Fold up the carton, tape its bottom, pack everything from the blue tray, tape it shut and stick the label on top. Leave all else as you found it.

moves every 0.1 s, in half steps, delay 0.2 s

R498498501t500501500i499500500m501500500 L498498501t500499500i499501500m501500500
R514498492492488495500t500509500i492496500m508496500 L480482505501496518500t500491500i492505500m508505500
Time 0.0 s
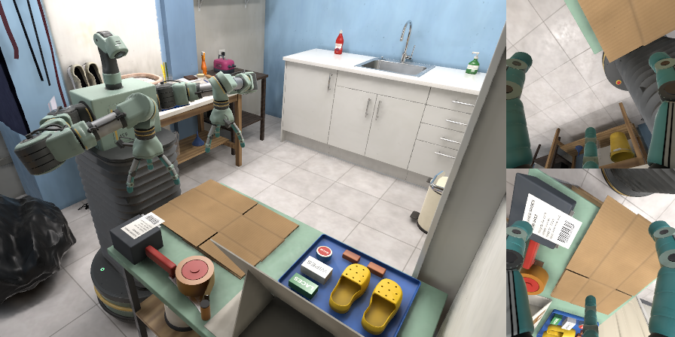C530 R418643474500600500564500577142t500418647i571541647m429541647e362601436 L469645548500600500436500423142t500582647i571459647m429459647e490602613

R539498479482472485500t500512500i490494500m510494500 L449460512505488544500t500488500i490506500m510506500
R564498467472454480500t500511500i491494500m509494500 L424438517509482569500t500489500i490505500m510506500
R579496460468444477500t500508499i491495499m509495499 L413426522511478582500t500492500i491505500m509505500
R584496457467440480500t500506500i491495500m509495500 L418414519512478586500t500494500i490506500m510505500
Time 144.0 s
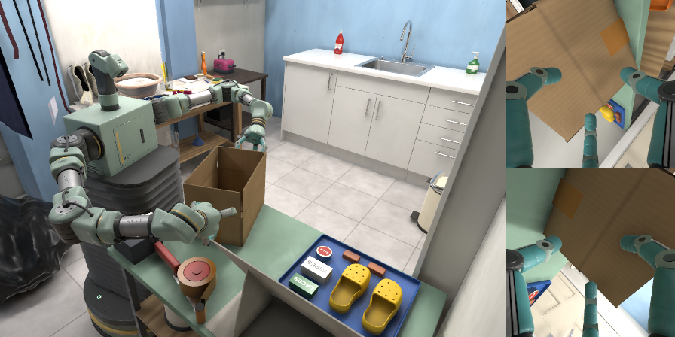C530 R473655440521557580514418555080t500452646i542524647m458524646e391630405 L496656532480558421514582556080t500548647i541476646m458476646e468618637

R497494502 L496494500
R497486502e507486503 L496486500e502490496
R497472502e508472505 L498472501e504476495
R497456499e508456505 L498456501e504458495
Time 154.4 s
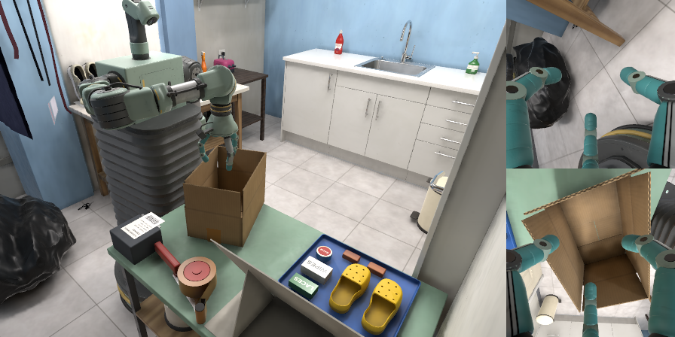C530 R476622472499600500455499589084t500449646i544525647m456525646e413572441 L364775673428561533565543563080t500548647i541476646m458476646e426672644

B502509495
B502509494
B503509494
B503510494
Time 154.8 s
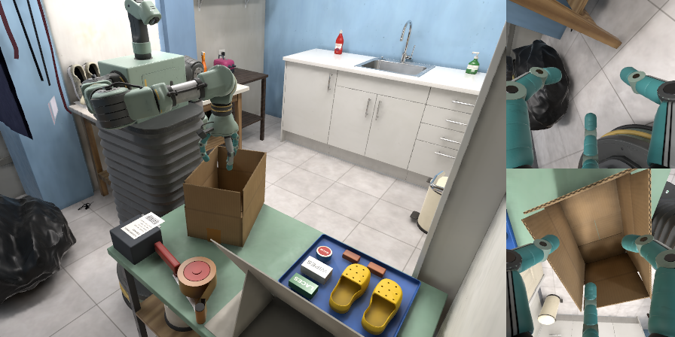C530 R477622472499600501456499590084t500449646i544525647m456525646e414572443 L368774676428561534566542562080t500548647i541476646m458476646e429672645

B503510493
B502511493
B502511493
B502511493
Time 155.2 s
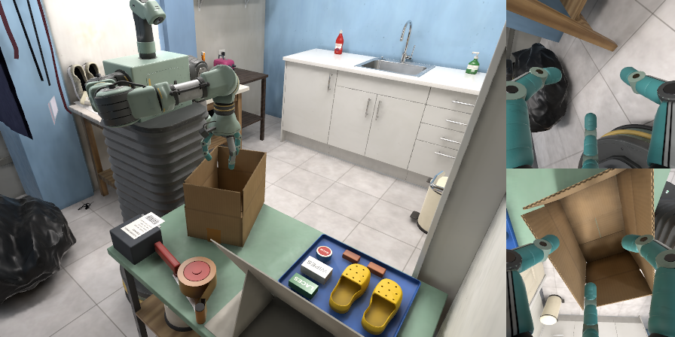C530 R478622473499600501458499591084t500449646i544525647m456525646e414572445 L373775679429561535567542561080t500548647i541476646m458476646e434672647

B503511493
B503512493
B503511493
B503511493
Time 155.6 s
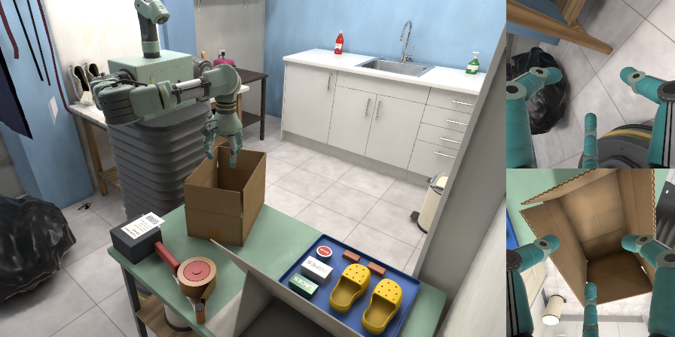C530 R479622475499600500460499591084t500449646i544525647m456525646e415572448 L378775683430561537568542560080t500548647i541476646m458476646e439672649

B503511493
B502510493
B502509494
B502509494
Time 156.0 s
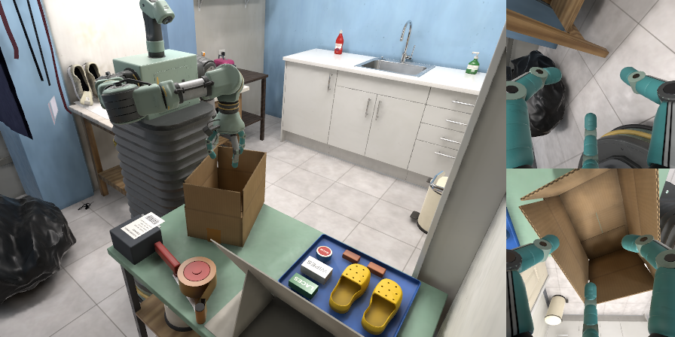C530 R481622476499600501462499592084t500449646i544525647m456525646e416572451 L384775686430561538569542558080t500548647i541476646m458476646e444672652

B503509494
B502509495
B502508496
B501507496
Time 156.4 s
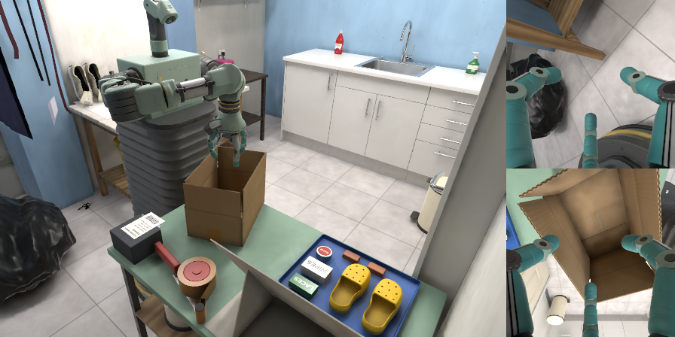C530 R482622477499600501463499593084t500449646i544525647m456525646e417572453 L389775688431561539570542557080t500548647i541476646m458476646e448672653

R497496502 B502505496
B501505496
B501504497
B501503498
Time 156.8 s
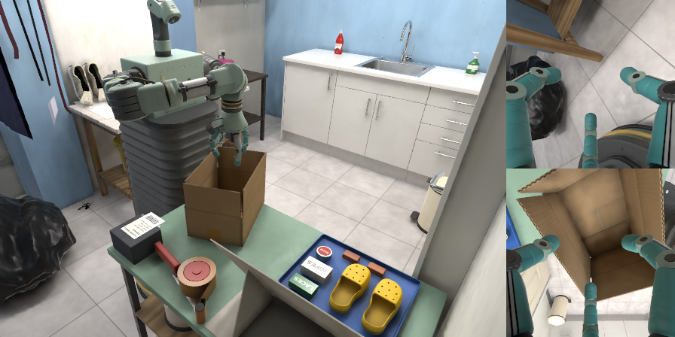C530 R483622478499600500464499593084t500449646i544525647m456525646e418572454 L392775690432561540571543556080t500548647i541476646m458476646e451672654

B501502499
hold
hold
hold
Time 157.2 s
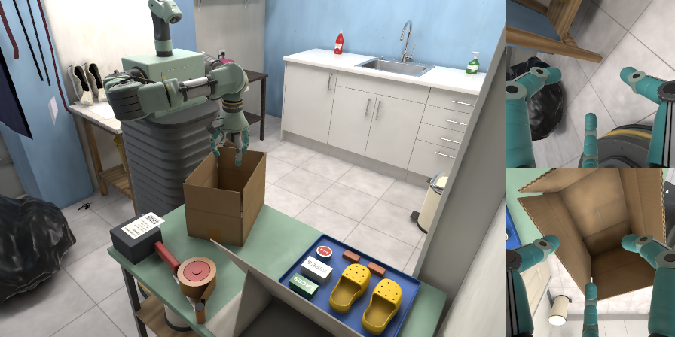C530 R484622478499600501465499594084t500449646i544525647m456525646e418572455 L394775691432561541571542556080t500548647i541476646m458476646e453672655

hold
hold
hold
hold
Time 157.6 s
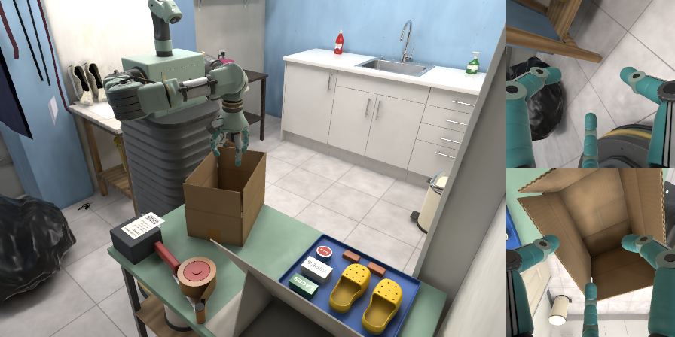C530 R484622478499600501465499594084t500449646i544525647m456525646e418572455 L394775691432561541571542556080t500548647i541476646m458476646e453672655

hold
hold
hold
hold
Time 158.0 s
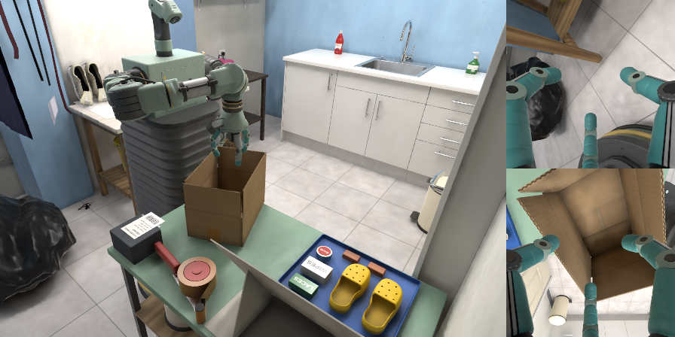C530 R484622478499600501465499594084t500449646i544525647m456525646e418572455 L394775691432561541571542556080t500548647i541476646m458476646e453672655

hold
hold
hold
hold
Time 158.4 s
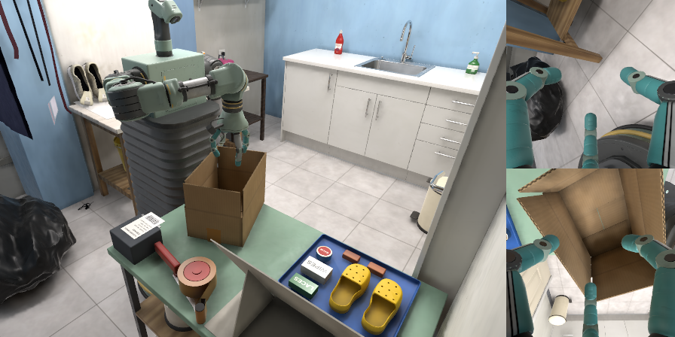C530 R484622478499600501465499594084t500449646i544525647m456525646e418572455 L394775691432561541571542556080t500548647i541476646m458476646e453672655

hold
hold
hold
hold
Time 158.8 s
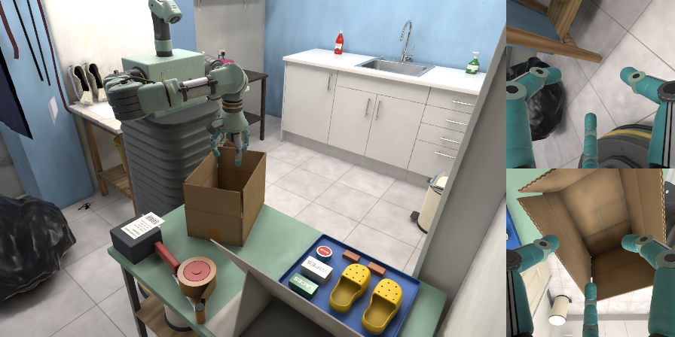C530 R484622478499600501465499594084t500449646i544525647m456525646e418572455 L394775691432561541571542556080t500548647i541476646m458476646e453672655

B498506496
B495517488
B491531479
B488542472
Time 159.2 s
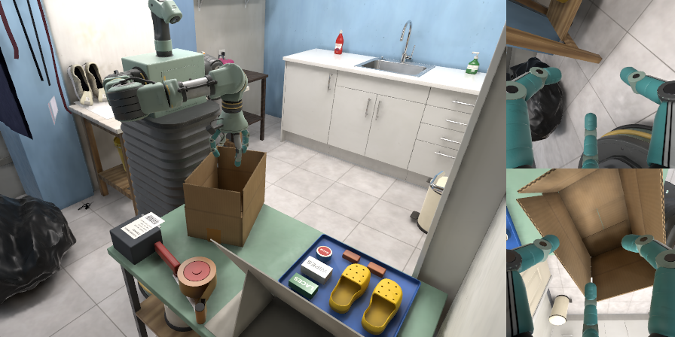C530 R483622478499600501465499594084t500449646i544525647m456525646e418572456 L395774692432561541572542556080t500548647i541476646m458476646e453672655

B485552466
B484560461
B483565458
B483566456
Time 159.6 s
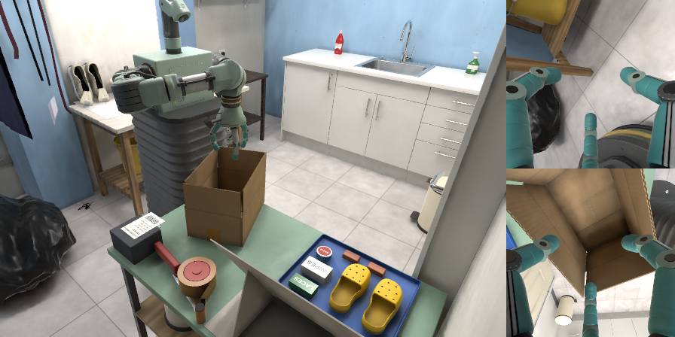C530 R482622490499600501473499596084t500449646i544525647m456525646e416571470 L412774710436561547576542549080t500548647i541476646m458476646e465672667

B483564457
B484560459
B485554464
B487545470
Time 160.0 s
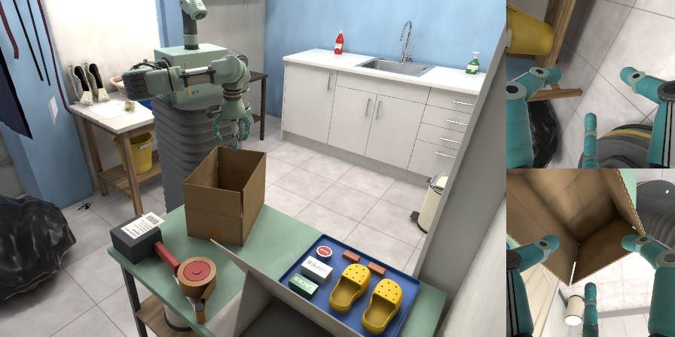C530 R482622506499600501485499599084t500449646i544525647m456525646e413572494 L439775733442561554581543540080t500548647i541476646m458476646e487672683

B490534477
B494522486
B498510494
B502504497
